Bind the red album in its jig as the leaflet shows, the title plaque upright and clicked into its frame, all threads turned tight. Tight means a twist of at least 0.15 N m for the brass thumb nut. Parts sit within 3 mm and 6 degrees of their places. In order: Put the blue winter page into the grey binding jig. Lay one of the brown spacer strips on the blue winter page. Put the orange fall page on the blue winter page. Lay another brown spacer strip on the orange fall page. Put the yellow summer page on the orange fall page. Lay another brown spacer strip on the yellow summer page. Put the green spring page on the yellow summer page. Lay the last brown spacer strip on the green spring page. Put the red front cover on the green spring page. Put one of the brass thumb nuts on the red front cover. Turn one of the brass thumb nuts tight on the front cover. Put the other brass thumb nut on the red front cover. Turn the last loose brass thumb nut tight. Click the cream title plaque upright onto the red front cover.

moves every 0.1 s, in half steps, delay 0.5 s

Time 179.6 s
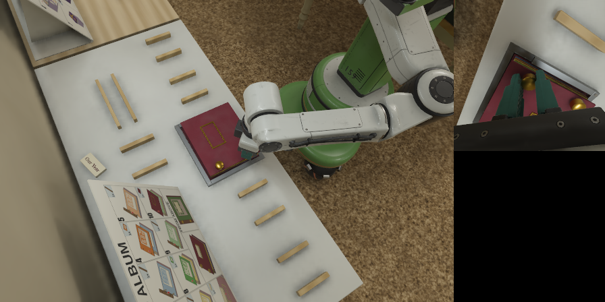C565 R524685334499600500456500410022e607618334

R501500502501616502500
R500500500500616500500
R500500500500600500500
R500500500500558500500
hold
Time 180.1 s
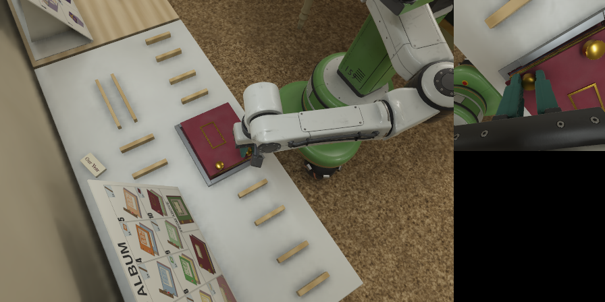C565 R524685334500600501400500495021e605611332

hold
R500498500500530500500
R500498500500554500500e502508501
R500498500500542500500
hold
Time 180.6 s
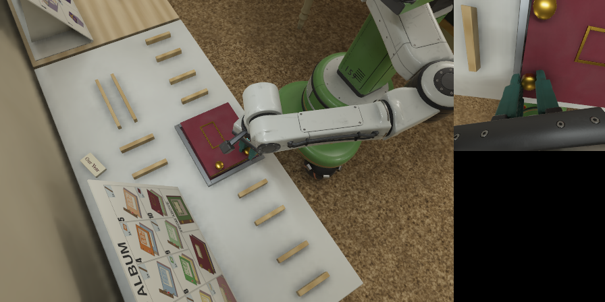C565 R524685334500600501425500566022e605611332

hold
hold
R500500500501500502510
R500500500501500502508
R500500500500500500500
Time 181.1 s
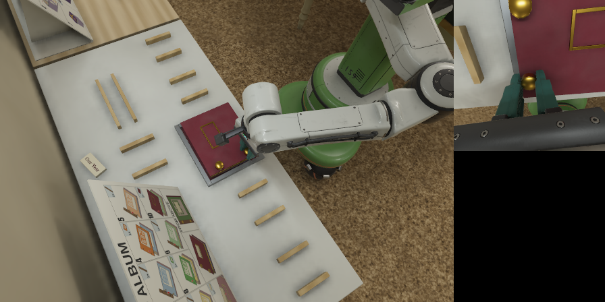C565 R524685334501600501445500584022e605612332

hold
hold
hold
hold
hold
R490470501499500502500
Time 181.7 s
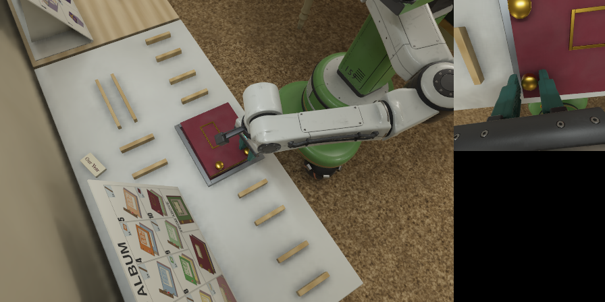C565 R524685334500600501445499584032e605612332

R473446499495498505540e488486495
R439454496490496509540
R407480494487494514540
R390492493486494518540
R390492491484494519540
R390494491484492519540
R388494492484492519539
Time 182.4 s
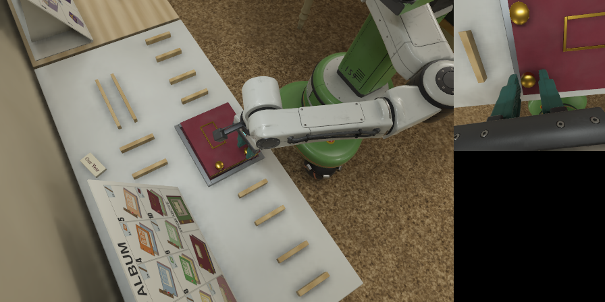C565 R522680334498600499445500583029e604610332

R388498492484494519500e419502501
R388500492484494519500e421502505
R390502491483492519500e420506510
R390504491483492519500e417508515
R390508491483494519500
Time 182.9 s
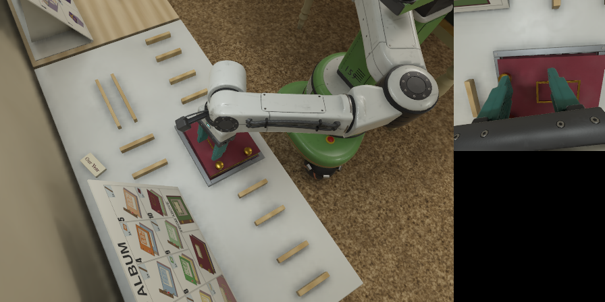C565 R494676332484598486440501580058e585612329

R390510491484494519500
R392512492484494519500
R392512492483492519500
R392514490483492519500
R392514492484494519500
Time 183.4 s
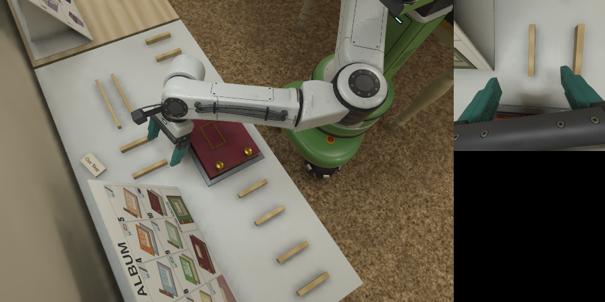C565 R465677330470591472434502575088e563613332

R402512492486496518500
R417508494488496516500
R451506497490496509500
R483502498
hold
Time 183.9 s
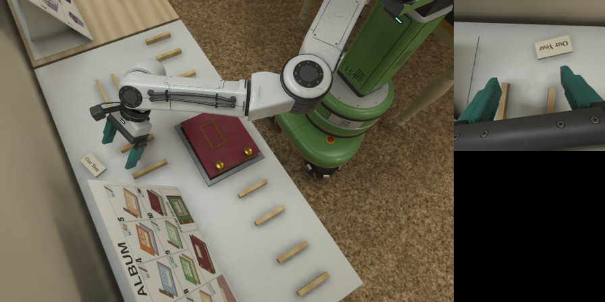C565 R435680328458580457429501571088e541617341

hold
R493526491
R487548483
R490548486
R496530495
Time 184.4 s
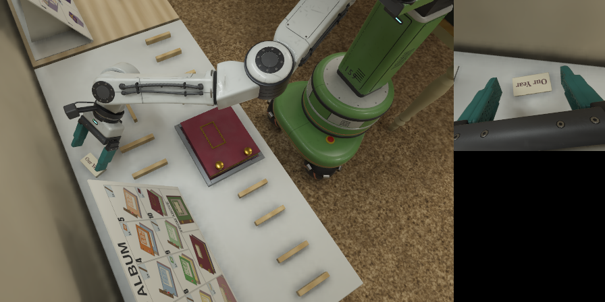C565 R418682327452571449427500568088e527620350

R499514498
hold
hold
R501500502500500500469
hold
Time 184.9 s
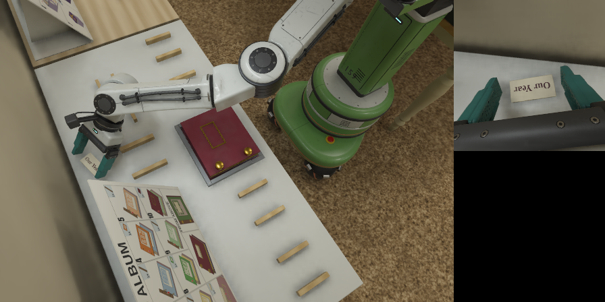C565 R416690324452571449427500568088e524623353

hold
hold
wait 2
R502498499
hold
hold
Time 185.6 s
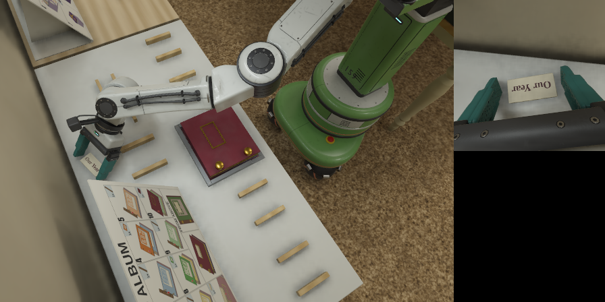C565 R416692324452571449427500568086e524624354

hold
R500464500e505476488
R506430500501496502500e512460476
R530428504506484500500
R553452510510472499500
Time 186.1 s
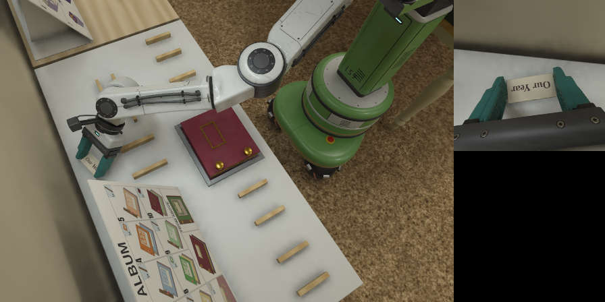C565 R416691324452571449427500568069e524624354

R564474514512466499500
R566488515512464499500
R568496514512462499500
R568498514514462498500
R568498514514462498500
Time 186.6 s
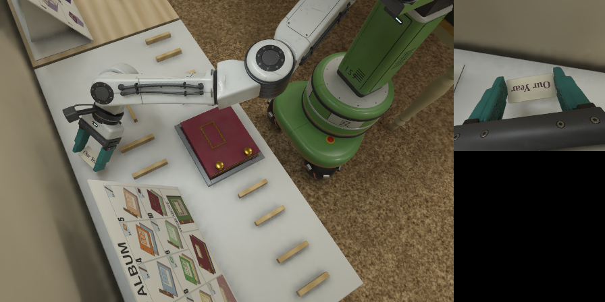C565 R421680325455572447422498563069e527618350

R568498514512462499500
R567496517512462499500e520498488
R569496516514462498500
R567496517514462498500
R567498517513462496500
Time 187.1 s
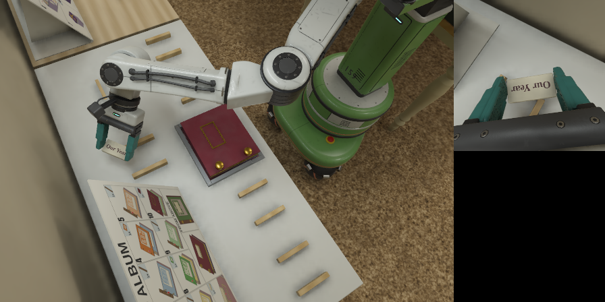C565 R438677328474579444406492533069e534618345

R567498519513464496500
R567498517512464499500
R565498517512462499500e525508491
R561498517512462497500e518488489
R556498516510462497500e515470486
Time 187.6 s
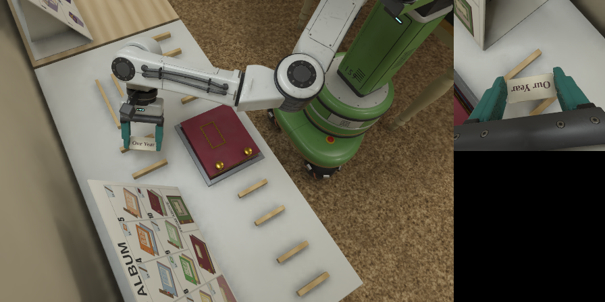C565 R456676332493585448400491499069e540619341

R554498514507460496500e509466487
R548498516507462494500e506466490
R544498515507462494500e504462491
R541498512507462494500e498464494
R538498510504460493500e500462494
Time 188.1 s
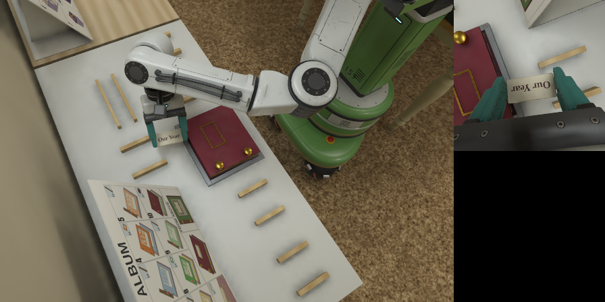C565 R473675337510590458406494466069e546620339

R534498511502460493500e493466498
R532500510502462493500e495464497
R527498509502464491500e490464501
R525498510502464491500e487468504
R521498509502462491500e488472503
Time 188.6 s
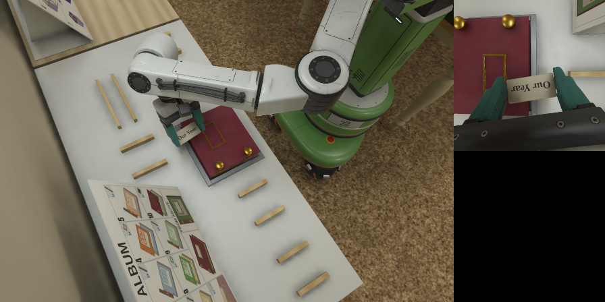C565 R485675340527591469424500435069e548611336

R521502507499462490500e485480504
R519500507499464488500e487488506
R515496508499464488500e487496506
R515500508499464488500e485492506
R513504509499464488500e487498506
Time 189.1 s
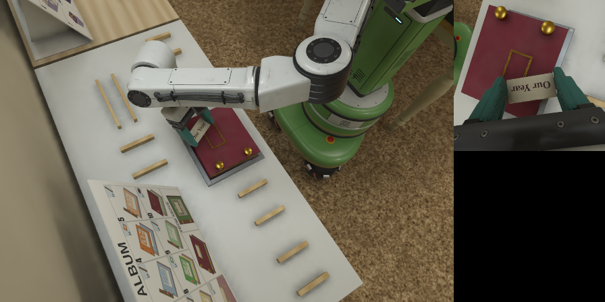C565 R493674343542589482451506413069e546601336

R510496506497464490500e490502503
R510500506497464488500
R510502508499464488500
R510500508499464488500
R510500508499464488500e498512501
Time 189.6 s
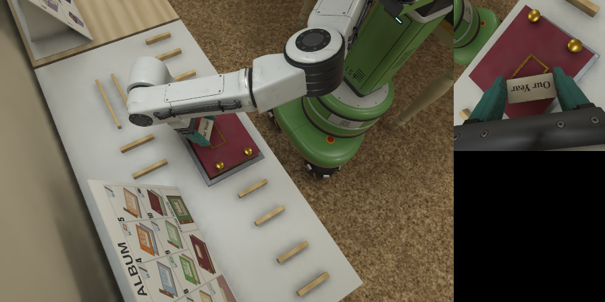C565 R497675345555583498484508402069e542598337

R510500508499464488500e496496501
R508500508497464488500
R508506508497466488500
R508518506499474490500
R505528503500482494500
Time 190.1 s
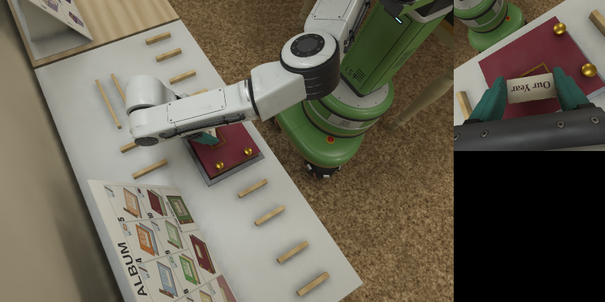C565 R500675346561577516519506402069e542601338

R503522503499490498500
hold
hold
hold
R500506500500502500500
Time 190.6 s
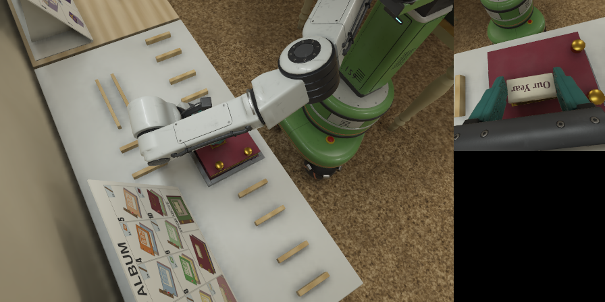C565 R502677348562572533546501411069e542604338

R501514502
R499514502
R498508501
R500502500498500501500
hold
hold
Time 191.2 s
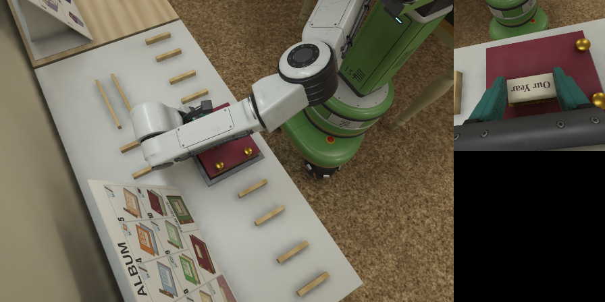C565 R502680348561571534548500413069e542607338

R500506500
R500512500
R500518500
R500522500
R500522500
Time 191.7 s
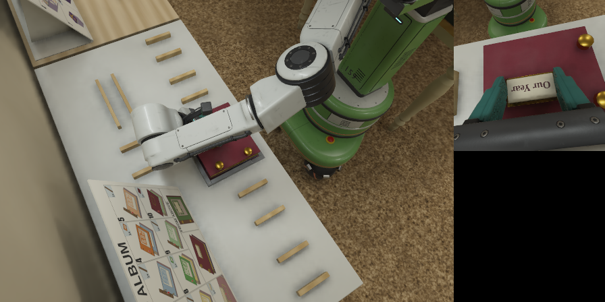C565 R502682349561572533548500412069e542608338

hold
hold
R502512499e501498498
R502504499
R502498499
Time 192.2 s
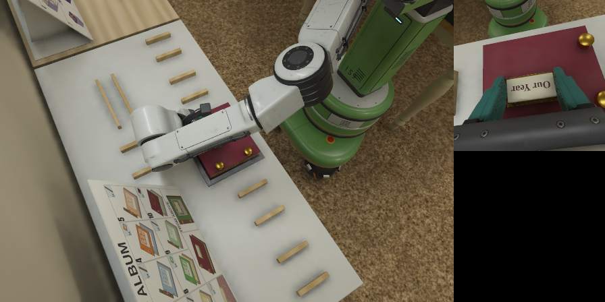C565 R502683349562571534548499412069e541609339

R500494500
R500492500
hold
hold
hold
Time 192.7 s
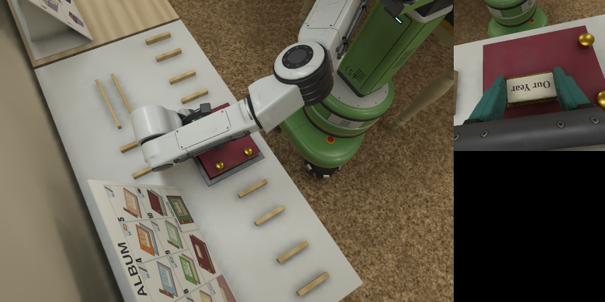C565 R502683349562571534548500412069e541608339

R500500500
R500502500499500498511
hold
hold
hold
hold
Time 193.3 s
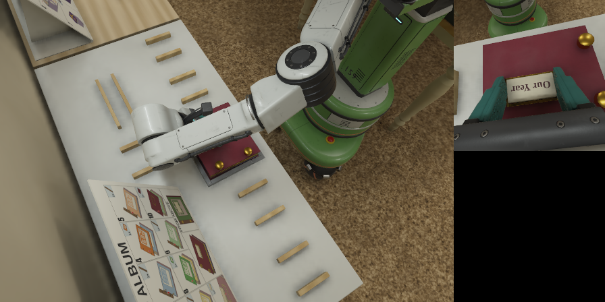C565 R502682349561572534548500412069e542608338

hold
hold
hold
R501468502
R501442502e510462491
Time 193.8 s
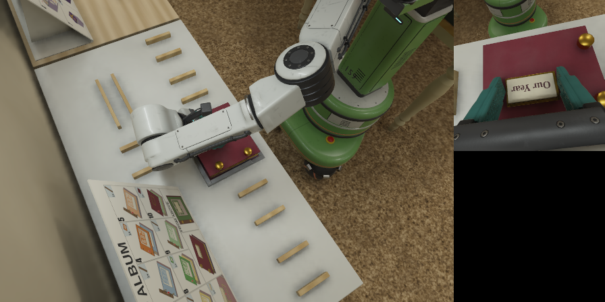C565 R502683349561571534548500412080e541608338

R500454500e503458495
R500484500e496470501
R500498500500500500514e488476503
R500478500e494466502
R500444500
R502424499
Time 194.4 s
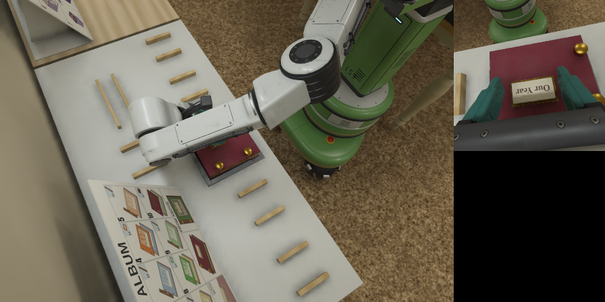C565 R502675349561572533548499412080e543604337

R500422500
R501444502e508462500
R500474500
hold
hold
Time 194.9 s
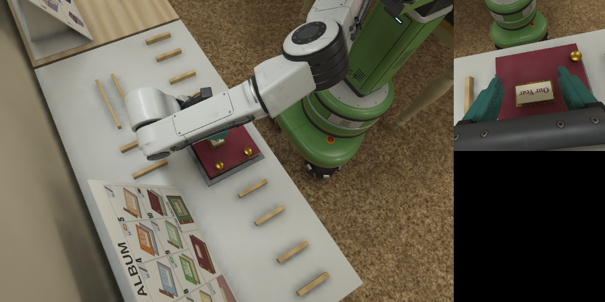C565 R502667349561572533548499412085e542595337

hold
hold
hold
hold
hold
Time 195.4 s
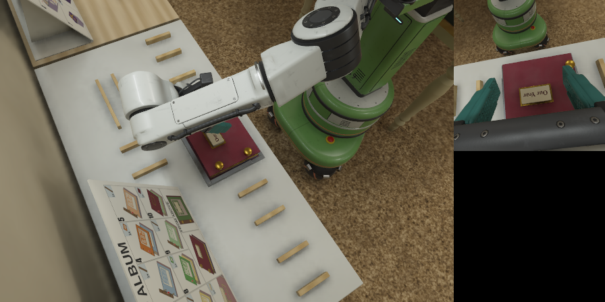C565 R502658349561572533548499412094e544587337

hold
hold
hold
hold
hold
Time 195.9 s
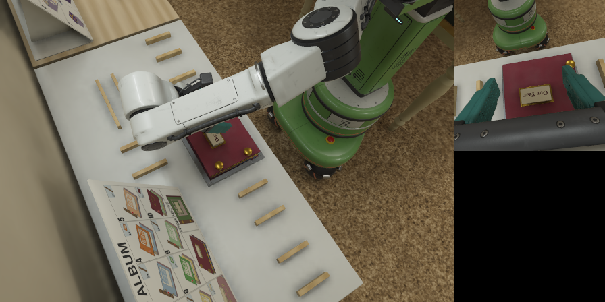C565 R502658349561572533548499412094e544587337

hold
hold
hold
hold
hold
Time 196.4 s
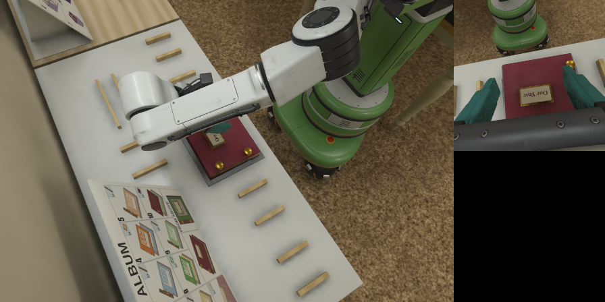C565 R502658349561572533548499412094e544587337

done
